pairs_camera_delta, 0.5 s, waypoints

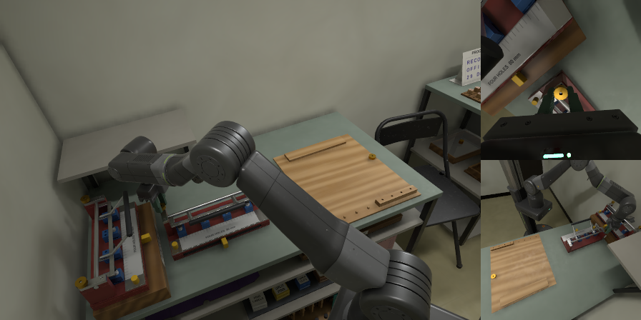R -262 150 1004, 10 77 63, 23 -64 74, 25. Base. Camera 851, -10 -77 -63

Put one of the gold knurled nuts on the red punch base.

position x=+1 y=+1 z=+0 rotation rx=+0.0 ry=+0.0 rz=+0.0 grip=+15 | base forward=+0 left=+0 turn_left=+0.0
